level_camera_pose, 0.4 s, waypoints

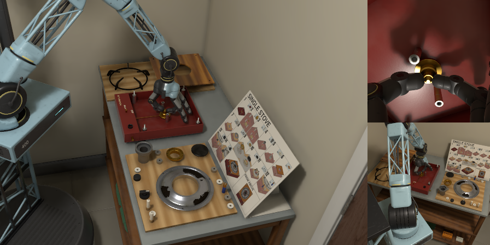R 10 1203 1460, 0 100 0, 98 0 -21, 11, tips 0 -19 157, 30 108 170, 0 15 159, -30 101 174. Base. Camera 1247, 5 65 75, 100 -8 0
R503801615500600500598500479011t500500500i500500500m500500500r500500500 B500500500

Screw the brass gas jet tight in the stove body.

R503801615500600500582500443011t500499500i500500501m500501500r500502499
